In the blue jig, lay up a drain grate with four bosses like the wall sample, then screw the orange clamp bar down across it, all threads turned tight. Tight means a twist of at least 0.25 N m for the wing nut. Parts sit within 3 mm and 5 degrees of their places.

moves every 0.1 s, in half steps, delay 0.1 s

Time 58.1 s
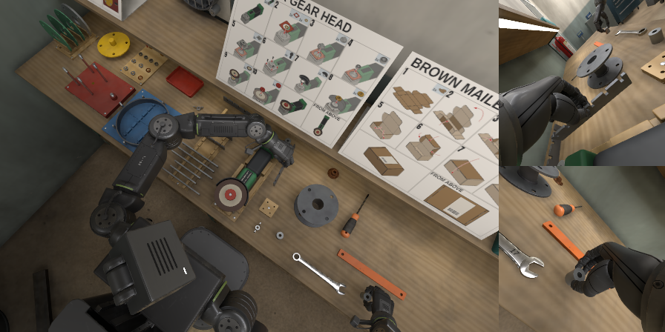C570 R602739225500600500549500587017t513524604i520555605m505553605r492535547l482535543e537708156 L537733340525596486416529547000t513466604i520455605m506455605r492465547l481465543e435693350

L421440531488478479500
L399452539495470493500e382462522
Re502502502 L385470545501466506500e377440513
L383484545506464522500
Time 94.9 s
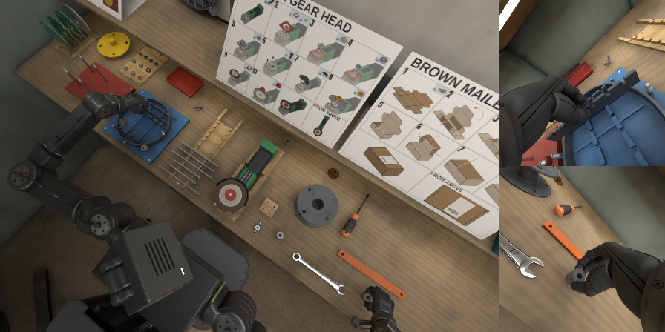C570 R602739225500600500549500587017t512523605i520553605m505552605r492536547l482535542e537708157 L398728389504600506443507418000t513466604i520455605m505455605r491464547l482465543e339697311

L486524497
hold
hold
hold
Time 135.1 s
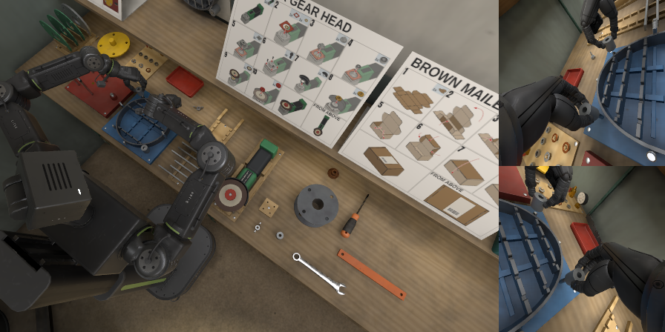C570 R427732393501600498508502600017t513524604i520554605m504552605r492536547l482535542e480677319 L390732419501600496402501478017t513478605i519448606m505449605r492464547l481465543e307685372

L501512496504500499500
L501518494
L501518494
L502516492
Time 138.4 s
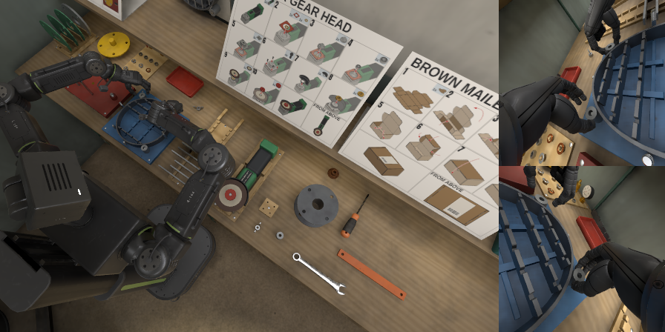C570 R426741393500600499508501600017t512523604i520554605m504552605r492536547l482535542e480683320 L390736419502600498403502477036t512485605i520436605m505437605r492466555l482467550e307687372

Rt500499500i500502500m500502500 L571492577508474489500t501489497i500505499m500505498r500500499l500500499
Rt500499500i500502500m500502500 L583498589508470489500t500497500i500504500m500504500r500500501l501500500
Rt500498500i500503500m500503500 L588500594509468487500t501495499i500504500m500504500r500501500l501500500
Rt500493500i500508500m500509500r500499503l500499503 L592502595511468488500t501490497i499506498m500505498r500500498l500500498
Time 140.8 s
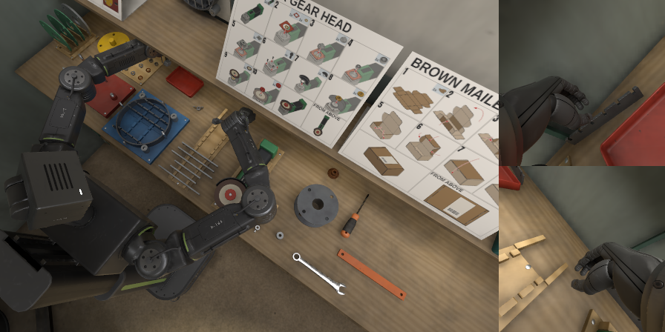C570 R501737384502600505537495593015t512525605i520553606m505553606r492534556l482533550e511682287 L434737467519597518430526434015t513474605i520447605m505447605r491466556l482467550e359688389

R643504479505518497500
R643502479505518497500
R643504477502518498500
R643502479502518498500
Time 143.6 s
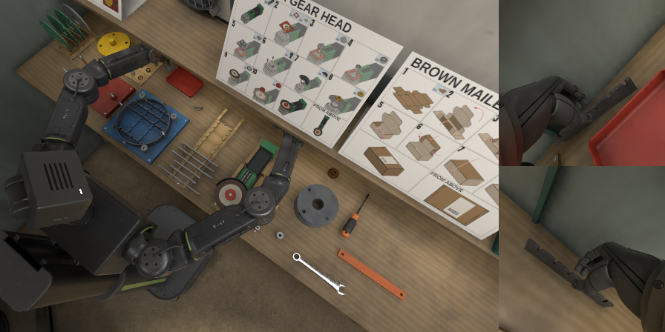C570 R554744377500600500557500582015t512525605i520553606m505553606r492534556l482533550e511690288 L434744467519597518430526434015t513474605i520447605m505447605r491466556l482467550e360691389

hold
Rt500504500i500495500m500496500 Lt500497500i500503500m500503500
Rt500506500i500493500m500494500 Lt500495500i500505500m500505500
Rt500506500i500493500m500494500 Lt500495500i500505500m500505500
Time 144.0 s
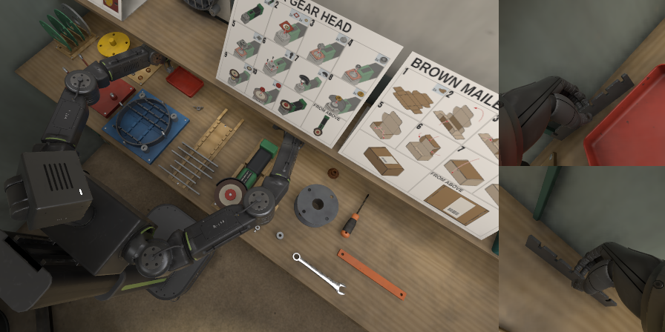C570 R554745377500600500557500582011t512527605i520551606m505551606r492534556l482533550e510691289 L434746466519597518430526434012t513473605i520449605m505449605r491466556l482467550e361692389

Rt500506499i500493499m500494499 Lt500495500i500505500m500505500
Rt500506499i500494499m500494499 Lt500495500i500505500m500505500
Rt501508497i499494498m500496498l500500499 Lt500495500i500506500m500506500
Rt503524489i497488494m499490494r500500498l500500498 Lt501492497i499504498m500504498r500500499
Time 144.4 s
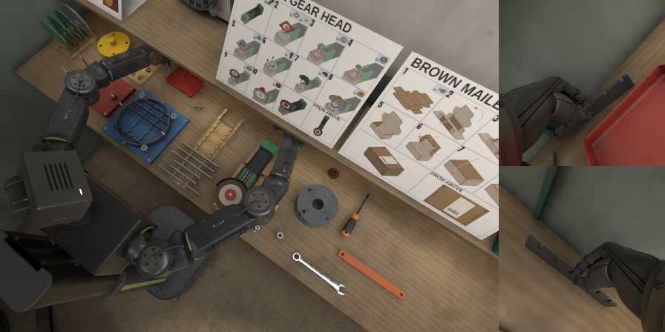C570 R554745377500600500557500582002t512531605i521545606m505545606r492534556l482533550e510691289 L434746466519597518430526434003t513469605i520454606m505454606r491466556l482467550e361692389

Rt506536478i495482490m498484489 Lt503476488i497511494m499510493r500500498l500500499
Rt506539475i494480489m498482488r500500497l501500498 Lt505463477i496517490m498516488r500500497l501500498
Rl501500498 Lt506462475i496519490m499518488
Ri494479489r500500498 Li496520489m498519488r500500498l501499498
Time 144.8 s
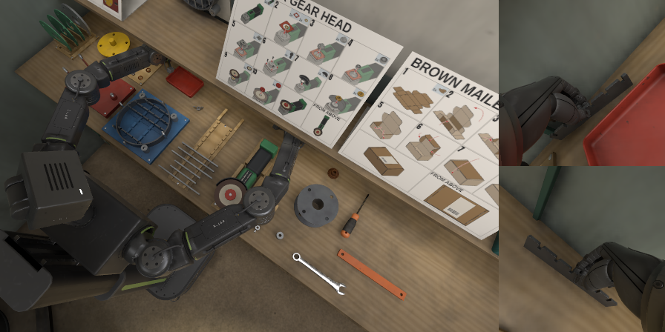C570 R554746377500600500557500582000t512533604i520544605m506545605r492534553l482533548e510691289 L434746466519597518430526434000t513466604i519455605m505455605r492466554l482467548e361692389

Rr500500498l500500498 L499496496m498519488r500500498l501500498
Rr500500498 Lr500500498l500500498
Lr500500498l500500498
Rt507537475r500500498l500500498
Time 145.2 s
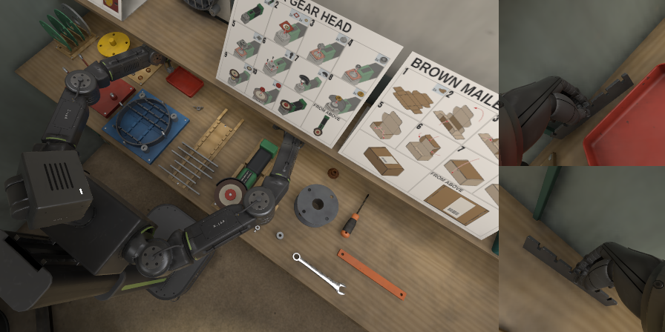C570 R554746377500600500557500582000t512533604i520544606m506545605r492534551l482533546e511691289 L434746466519597518430526434000t513466604i520455605m505455605r492466551l482467546e361692389

Lr500500498l500500498
hold
Rr499501498l500501499
Lr500499498l500499499
hold
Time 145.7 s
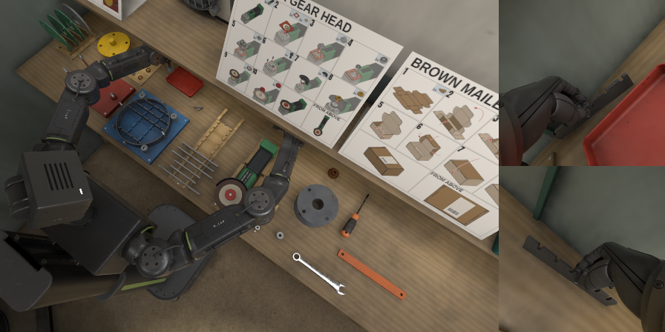C570 R554746377500600500557500582000t512534604i520544606m506545605r492534548l482534544e511691289 L434746466519597518430526434000t513466604i520455605m505455605r492467549l482467544e361692389

L499494496
hold
hold
R496476497502500498500 L500480492
R494458497505500497500 L502464488t506464476r500499500l500499500
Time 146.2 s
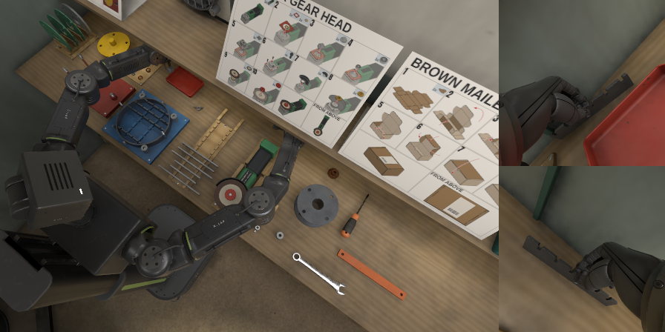C570 R554746377500600500557500582000t512534604i520544606m506545605r491535548l482534544e511691289 L434746466519597518430526434000t513466604i520455605m505454605r492466548l482466543e361692389

R477448502510500492500 L508452481
R451452509514500489500 L512448472500498500500
R417464520516500489500 L506452458e484448499
R388476531514500492500i494479488r500501499l500501499 L496462448r499499499
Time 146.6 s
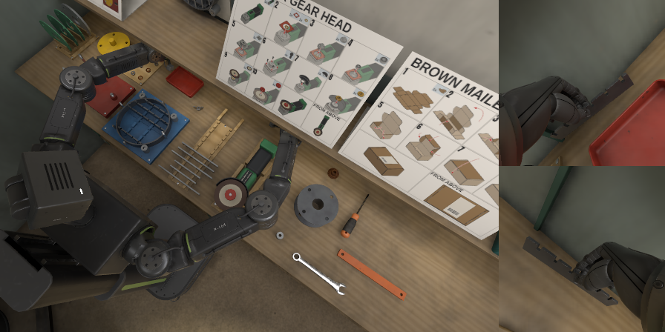C570 R550739378504600505557493582000t512534604i520545606m506545605r491535548l482534544e512688285 L436739464519597518430526434000t513466604i520455605m505455605r492465548l482465543e359688389

R368482538511500494500 L482476444
R360484540509500496500e487482524 L474488444e448474496
R357484542507500497500e481480533 L477494459
R357484542e475482546 L485496475
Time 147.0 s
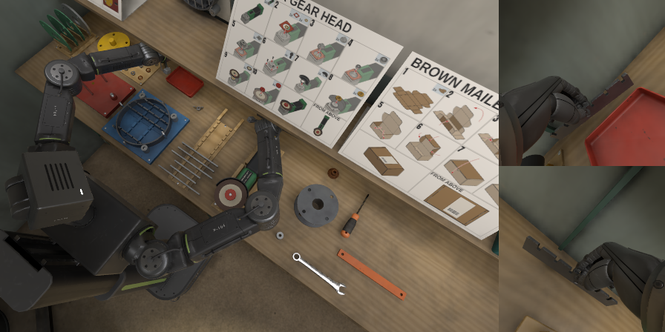C570 R531736384508599511557486581000t512534604i520544606m506545605r491536547l482535543e513684284 L434736456518597518430526433000t513466604i520455605m505455605r491464547l482465543e353679389

R357486542504498499500e469486557
R359488542
R361486542
R359484542
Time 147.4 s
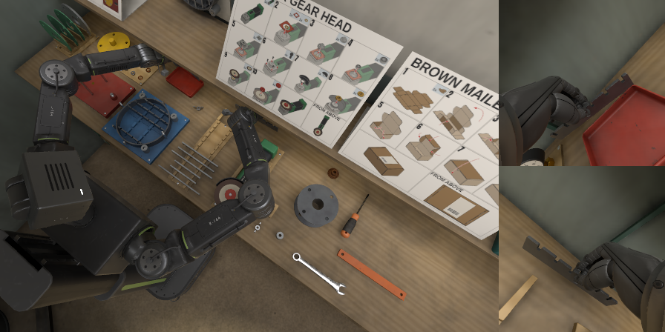C570 R508734392509599513556484581000t512534604i520544606m506545605r491536547l482535543e508681292 L433736454518597518430526433000t513466604i520455605m505455605r491464547l482465543e349679388

R359484542498500502500e442494576
R359484542495500503500e434492579
R361484542495500505500e425490581
R361486542493500505500e418492578
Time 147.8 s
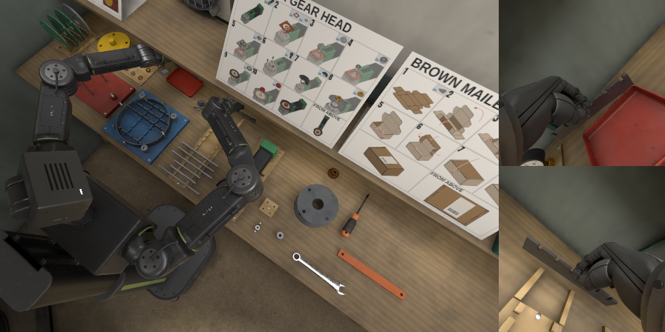C570 R486732399508599512556486581000t512534604i520544606m506545605r491536547l482535543e500680303 L433735454519597518430526433000t513466604i520455605m505455605r491464547l482465543e349679388

R361486542493500505500e409498578
R361484542493500507500e404502573
R361484542e399512570
R366484539497500504500e398526564
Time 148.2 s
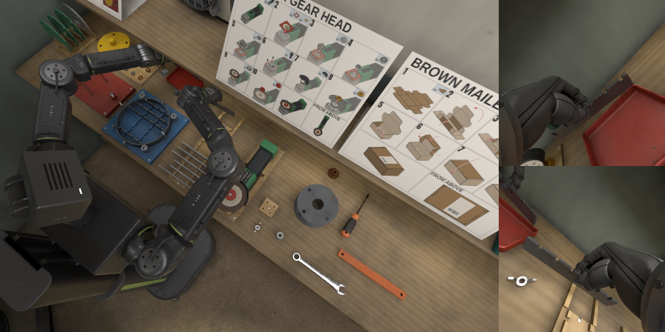C570 R464731406505600508557491582000t512534604i520544606m506545605r491536547l482535543e487679315 L432735454519597518430526433000t513466604i520455605m505455605r491464547l482465543e349679388

R381488534e405520551
R403490526500500502500e417514539
R438492514e444508524
hold
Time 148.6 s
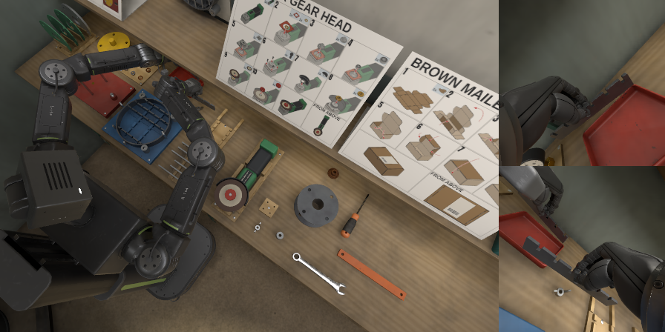C570 R446729412504600506557493582000t512534604i520544606m506545605r491536547l482535543e472682324 L432735455519597518430526433000t513466604i520455605m505455605r491464547l482465543e349679388

hold
R498496498
hold
hold
B499500500
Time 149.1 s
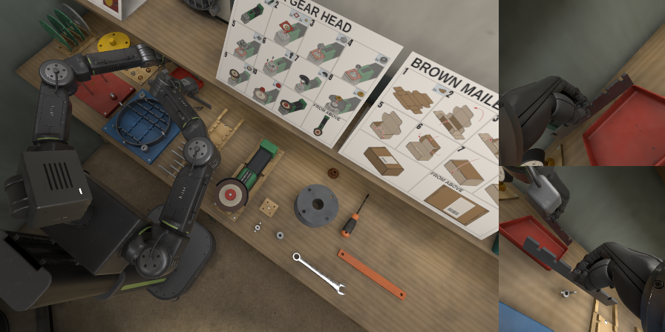C570 R443729413504600506557493582000t512534604i520544606m506545605r491536547l482535543e468682325 L433735454518597518430526433000t513466604i520455605m505455605r491464547l482465543e349679388

B493504500
B482512500
Rt508536476i494478488r500501500 L495494493500500498500 B470520500
B460527500
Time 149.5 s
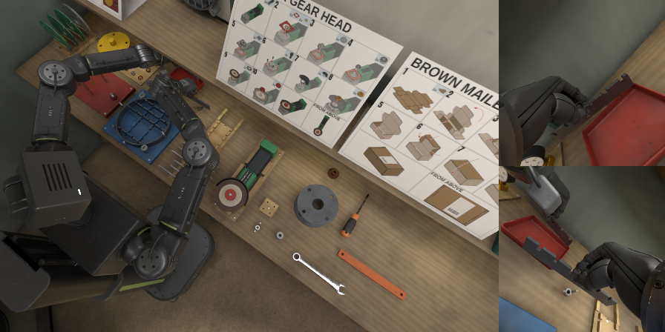C570 R441729411503600506557493582000t512534604i520544606m506545605r491536547l482535543e465682323 L430736453518597518430525433000t513466604i520455605m505455605r491464547l482465543e345679387

B453531500
B450532500
B452531500
B458528500
